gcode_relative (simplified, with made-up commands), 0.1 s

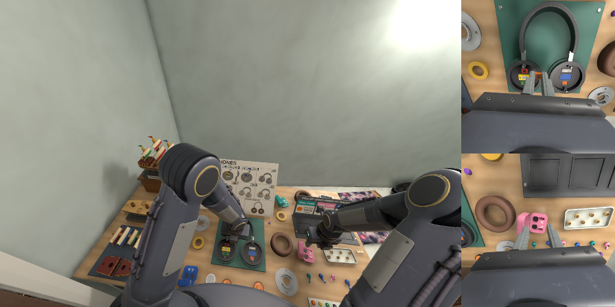R 367 -310 88, 5 1 -100, 7 -100 -1, 37. L 354 26 83, 9 0 -100, -7 -100 0, 13. Base. Camera 58 9 808, 77 10 -63, 12 -99 0

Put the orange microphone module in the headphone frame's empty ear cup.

T1 G91 G1 X2.7 Y-26.7 Z-0.2 A0.0 B0.2 C0.3 S37.1
T2 G91 G1 X-12.6 Y-20.4 Z-3.5 A0.1 B0.2 C-0.2 S9.5
